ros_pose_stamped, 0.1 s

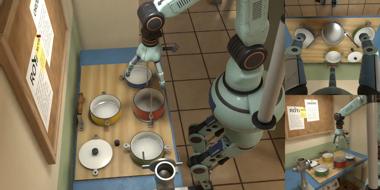R 351 114 241, 0 0 -100, 39 92 0, 142, tips 0 -82 147, 71 41 147, -71 41 147. Base. Camera 334 947 1095, 3 -64 -76, -100 -5 0
pose: {position: {x: 0.3511, y: 0.1145, z: 0.2412}, orientation: {x: -0.198, y: -0.980, z: 0.001, w: 0.001}}
gripper: {position: 0.1421}
thumb: {thumb_x: 0.0000, thumb_y: -0.0823, thumb_z: 0.1467}
index: {index_x: 0.0712, index_y: 0.0409, index_z: 0.1471}
middle: {middle_x: -0.0707, middle_y: 0.0412, middle_z: 0.1471}
base: {forward: 0.0000, left: 0.0000, turn_left: 0.000}

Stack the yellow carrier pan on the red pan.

pose: {position: {x: 0.3619, y: 0.1161, z: 0.2552}, orientation: {x: -0.257, y: -0.966, z: 0.002, w: 0.005}}
thumb: {thumb_x: 0.0000, thumb_y: -0.0825, thumb_z: 0.1467}
index: {index_x: 0.0709, index_y: 0.0415, index_z: 0.1472}
middle: {middle_x: -0.0712, middle_y: 0.0415, middle_z: 0.1471}
base: {forward: -0.0001, left: 0.0000, turn_left: 0.000}
